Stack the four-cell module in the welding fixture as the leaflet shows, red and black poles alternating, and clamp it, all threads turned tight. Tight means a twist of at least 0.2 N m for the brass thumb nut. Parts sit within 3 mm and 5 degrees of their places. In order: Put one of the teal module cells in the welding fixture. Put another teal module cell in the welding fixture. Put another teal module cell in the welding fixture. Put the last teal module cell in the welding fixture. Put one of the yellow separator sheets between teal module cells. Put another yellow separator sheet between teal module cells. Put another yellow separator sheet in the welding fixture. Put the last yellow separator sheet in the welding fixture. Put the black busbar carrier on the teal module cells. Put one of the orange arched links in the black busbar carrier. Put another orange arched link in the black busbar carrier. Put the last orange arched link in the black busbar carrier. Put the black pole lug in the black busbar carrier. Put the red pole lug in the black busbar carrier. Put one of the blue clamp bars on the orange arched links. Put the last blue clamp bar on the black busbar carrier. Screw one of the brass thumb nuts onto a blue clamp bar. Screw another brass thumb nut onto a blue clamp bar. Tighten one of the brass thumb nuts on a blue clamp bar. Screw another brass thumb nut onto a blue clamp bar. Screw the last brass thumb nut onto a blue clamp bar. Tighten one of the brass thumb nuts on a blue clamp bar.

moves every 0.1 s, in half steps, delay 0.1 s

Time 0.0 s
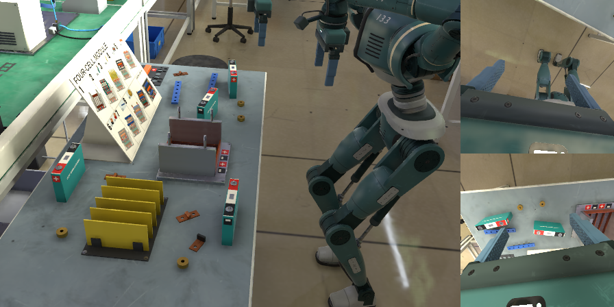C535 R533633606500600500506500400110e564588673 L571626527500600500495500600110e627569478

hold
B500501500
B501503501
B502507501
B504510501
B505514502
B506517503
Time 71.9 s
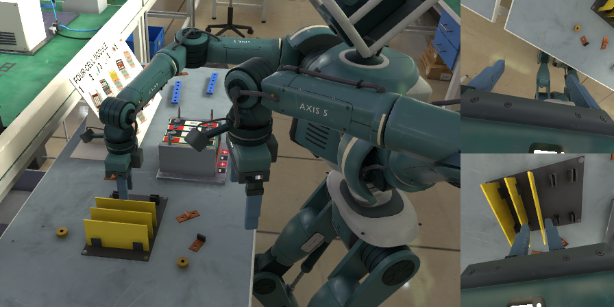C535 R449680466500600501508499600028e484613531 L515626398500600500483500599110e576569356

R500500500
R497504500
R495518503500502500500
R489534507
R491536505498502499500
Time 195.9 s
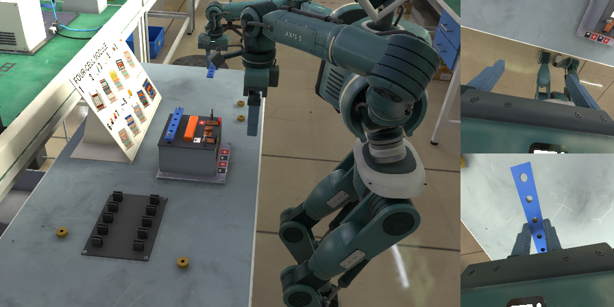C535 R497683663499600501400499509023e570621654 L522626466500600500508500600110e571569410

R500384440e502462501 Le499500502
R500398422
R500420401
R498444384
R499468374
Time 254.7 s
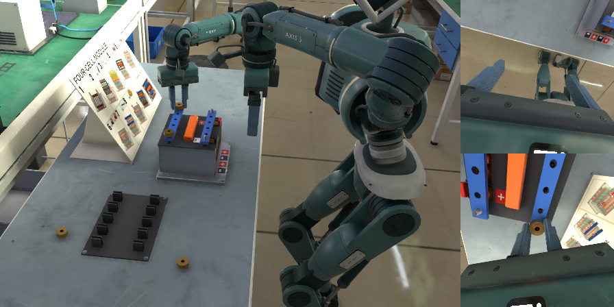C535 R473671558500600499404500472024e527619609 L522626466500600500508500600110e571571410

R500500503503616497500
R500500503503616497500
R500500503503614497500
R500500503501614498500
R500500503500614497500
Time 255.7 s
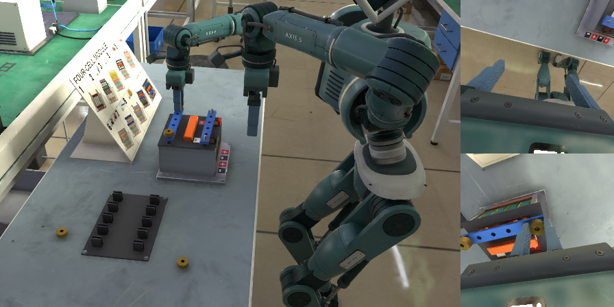C535 R473671558500600499523500597024e527620609 L522626466500600500508500600110e571571410

R502500501501614498500
R502500501501614498500
R502500501503614497500
R499500502503614497500
R499500502503614497500
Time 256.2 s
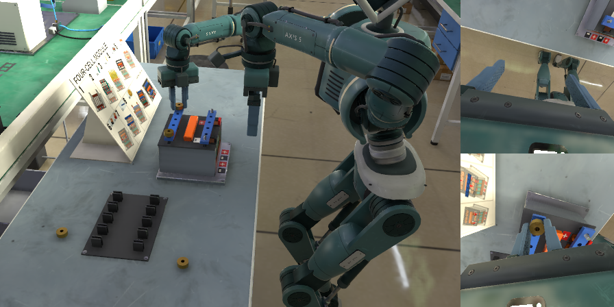C535 R473671558500600499595500530024e527621609 L522626466500600500508500600110e571571410

R499500502503616497500
R499500502501600498510
R500500500500522497500
R500500500498438499500
R501500498500394500500
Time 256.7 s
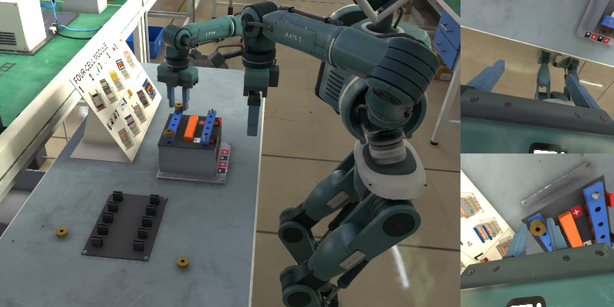C535 R473671558501600499596499471034e527622609 L522626466500600500508500600110e571571410

R502500501500386500500
R503500500499386502500
R500500500499386502500
R500500500499386502500
R500500500499386502500
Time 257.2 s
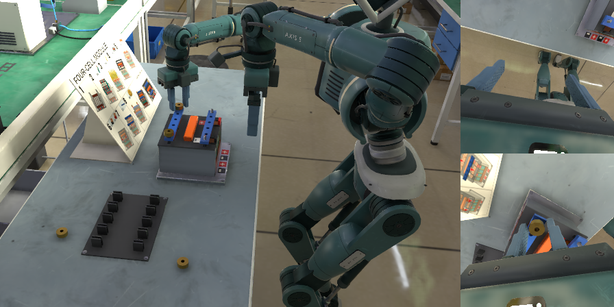C535 R473671558501600500574499567034e527621609 L522626466500600500508500600110e571571410

R500500500499386502500
R499500502499386502500
R499500502500386500500
R499498502500386500500
R500498500499386502500
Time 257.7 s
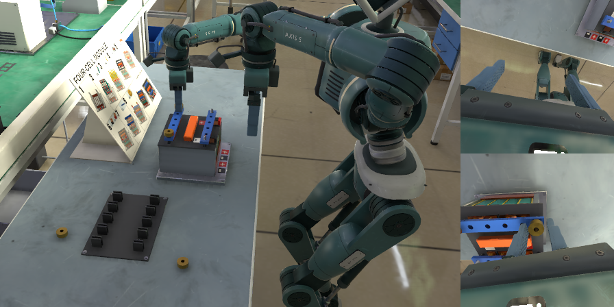C535 R473672558501600500491500600034e527621609 L522626466500600500508500600110e571571410

R500500500499386502500
R500502500499386502500
R500500500499386502500
R500500500499386502500
R500500500499386502500
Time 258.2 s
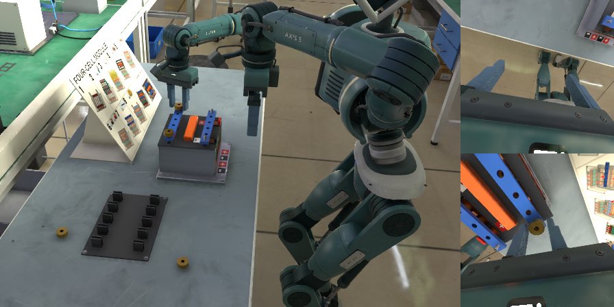C535 R473671558501600500409501542034e527620609 L522626466500600500508500600110e571571410

R500500500500386500500
R497500500500386500500
R498500499499386502500
R500500500499386502500
R500500500499384502500
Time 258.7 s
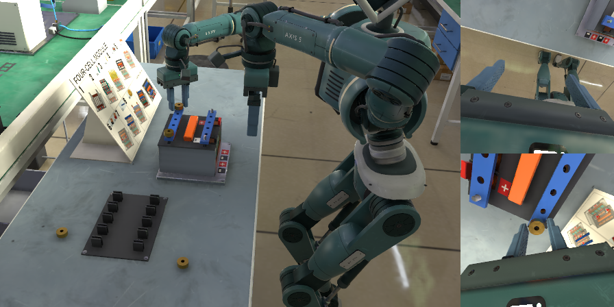C535 R473671558500600500424500435034e527620609 L522626466500600500508500600110e571571410

R501500498500386500500
R501500498500386500500
R501500498500386500500
R500500500499386502500
R500500500499394502500
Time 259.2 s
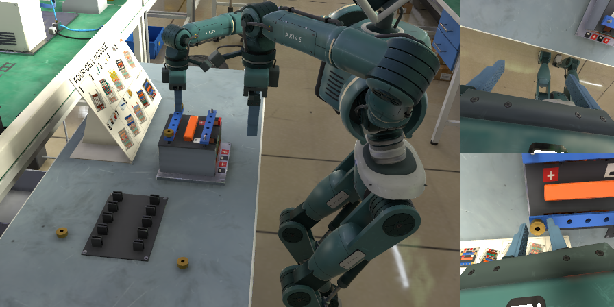C535 R473671558501600500508500400034e527619609 L522626466500600500508500600110e571571410

R500500500500432500500
R498500499500474500500
hold
R500500500
R500500500500508500466
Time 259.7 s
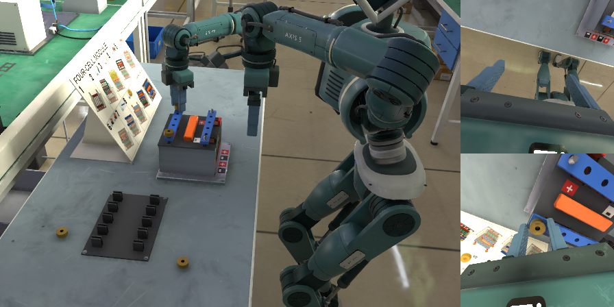C535 R473671558501600500556499417034e527619609 L522626466500600500508500600110e571571410

R500500500501546498500
R500500500501588498500
R500500503501610498500
R500500503500616500500
R499500502501616498500
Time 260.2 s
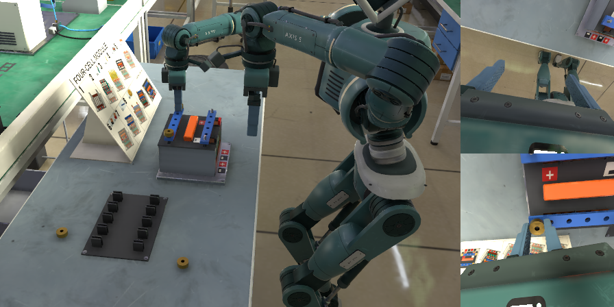C535 R473671558501600500496500400024e527619609 L522626466500600500508500600110e571571410

R499500502501614498500
R499500502501614498500
R499500502501614498500
R499500502501614498500
R499500502501614498500
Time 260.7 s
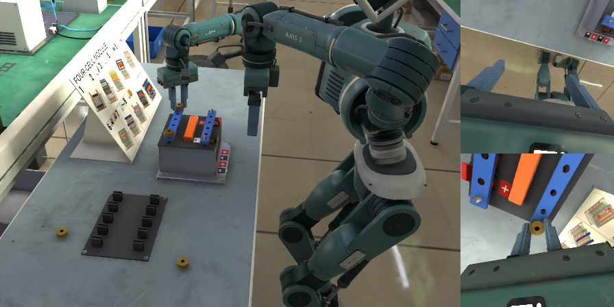C535 R473671558501600499412500453024e527620609 L522626466500600500508500600110e571571410

R499500502501614498500
R499500502503614497500e498492496
R499500502503614497500
R499500502501616498500
R499500502501616498500
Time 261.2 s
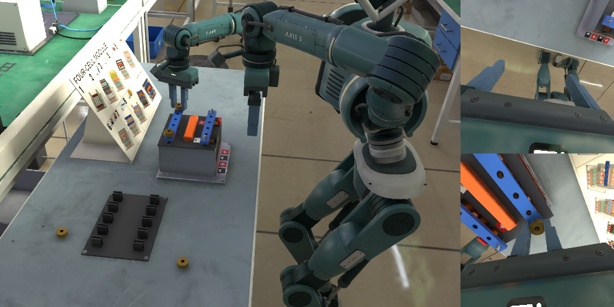C535 R473672558501600500415501552024e527619609 L522626466500600500508500600110e571570410

R499500502501616498500
R499500502501614498500
R499500502501614498500
R499500502501614498500
R499500502501614498500
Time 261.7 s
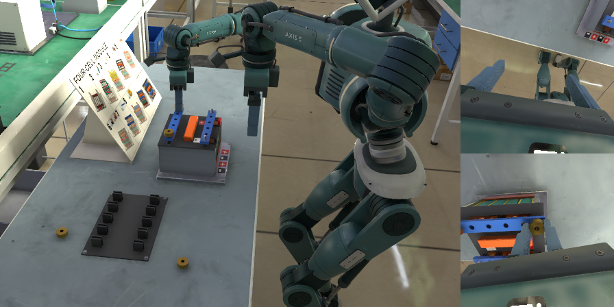C535 R473672558500600500502500600024e527620609 L522626466500600500508500600110e571570410

R499500502500614497500
R499500502501614496500
R499500502503614497500
R499500502501616498500
R499500502501614498500
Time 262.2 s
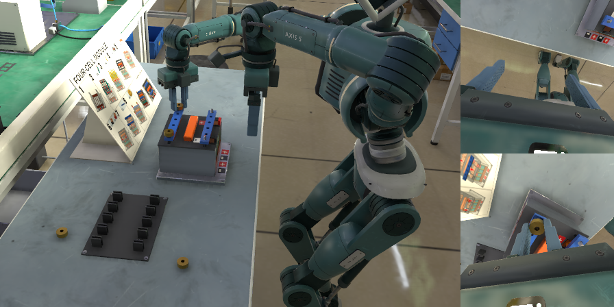C535 R473672557501600499587500549024e527621609 L522626466500600500508500600110e571570410

R500500503503616497500
R500500503503614497500
R500500503501600496510
R500500503500522497500
R500500500500438500500
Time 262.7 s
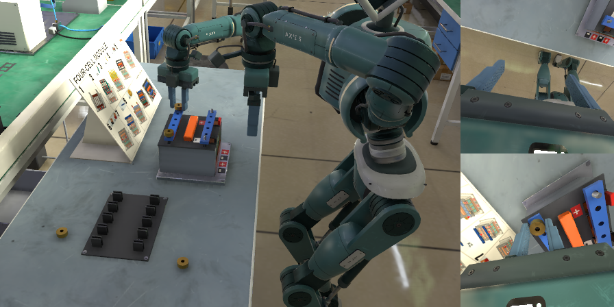C535 R473672558501600499591499459033e527622609 L522626466500600500508500600110e571570410

R501500498500394500500
R501500498500386500500
R500500500499386502500
R500500500499384502500
R502500501499386502500
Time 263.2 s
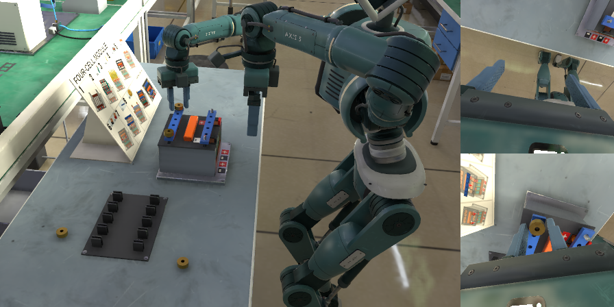C535 R473672558501600499586500550034e527621609 L522626466500600500508500600110e571570410

R502500501499388502500
R499500502499386502500
R499500502500384500500
R500500500500384500500
R500500500499386502500
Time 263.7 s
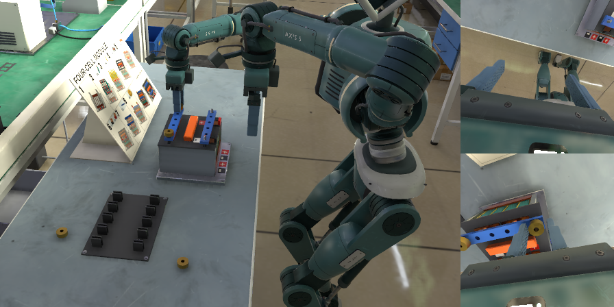C535 R473672558501600500511500599034e527620609 L522626466500600500508500600110e571570410

R500500500499388502500
R499500502499386502500
R500500500499386502500
R500500500499386502500
R500500500499386502500
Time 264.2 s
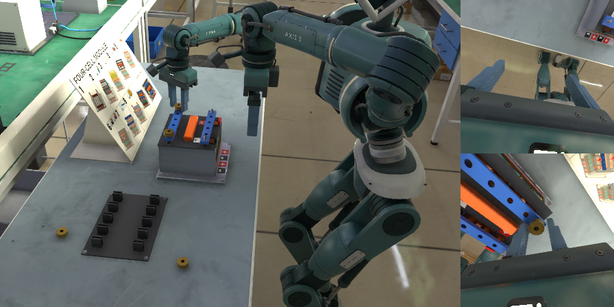C535 R473672558501600500414501551034e527620609 L522626466500600500508500600110e571570410

R497500500499386502500
R497500500500386500500
R498500499500384500500
R501498498499386502500
R501498498499386502500
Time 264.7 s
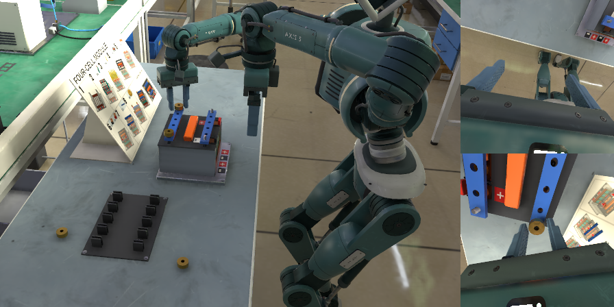C535 R473672558501600500413501451034e527619609 L522626466500600500508500600110e571570410

R500500500499386502500
R498502499500386500500
R500500500500386500500
R501500498499386502500
R500500500499386502500
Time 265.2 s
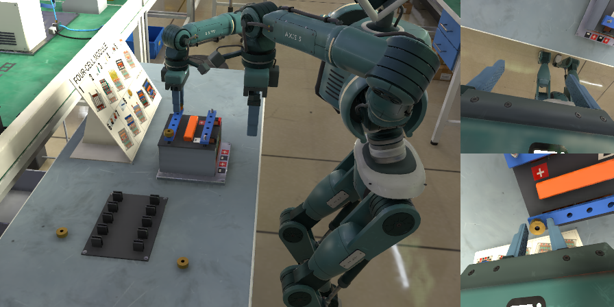C535 R473672558501600500497500400034e527619609 L522626466500600500508500600110e571570410

R500500500500394500500
R500500500500432500500
hold
R500500500500496500500
hold
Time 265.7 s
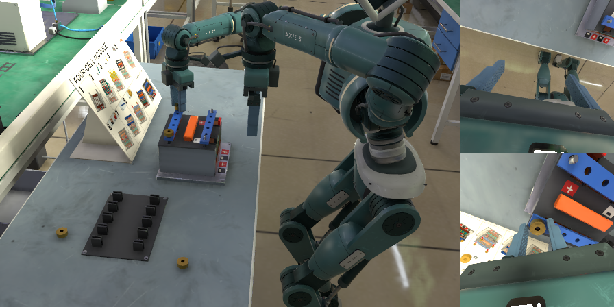C535 R473672558501600500556499417034e527619609 L522626466500600500508500600110e571570410

hold
R500500500500546500466
R500500500501590498500
R500502500501610498500
R499500502501612498500
R499500502500612500500
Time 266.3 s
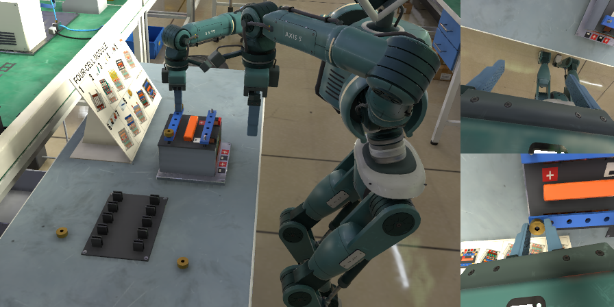C535 R473672558501600500507500400025e527619609 L522626466500600500508500600110e571570410

R499502502500612500500
R499502502501612498500
R499502502501612498500
R499502502501612498500
R499500502501614498500
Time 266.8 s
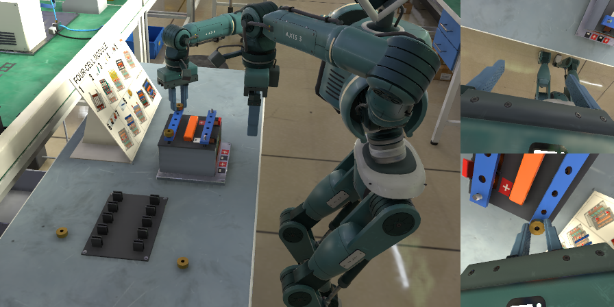C535 R473672558501600499414500450025e527620609 L522626466500600500508500600110e571570410

R499500502501612498500
R499500502503612500500
R499502502501612498500
R499502502501612498500
R499502502501612498500
